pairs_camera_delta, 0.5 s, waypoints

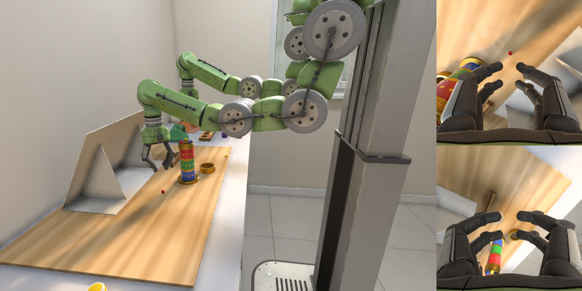R -134 -126 1114, 2 94 34, 95 -13 30, 22, tips 18 -19 130, 18 19 130, -18 19 130, -18 -19 131. L -209 71 837, 3 94 35, -91 17 -37, 22, tips 18 19 146, 18 -19 146, -18 -19 146, -18 19 147. Base. Camera 1260, -2 -94 -34

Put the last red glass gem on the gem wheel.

R: position x=+0 y=+0 z=+0 thumb thumb_x=+0 thumb_y=+0 thumb_z=+0 index index_x=+0 index_y=+0 index_z=+0 middle middle_x=+0 middle_y=+0 middle_z=+0 ring ring_x=+0 ring_y=+0 ring_z=+0 | L: position x=+1 y=+66 z=+22 rotation rx=+0.0 ry=+1.1 rz=+1.0 grip=-1 thumb thumb_x=+0 thumb_y=-1 thumb_z=+0 index index_x=+0 index_y=+1 index_z=+0 middle middle_x=+0 middle_y=+1 middle_z=+0 ring ring_x=+0 ring_y=-1 ring_z=+0 | base forward=+0 left=+0 turn_left=+0.0
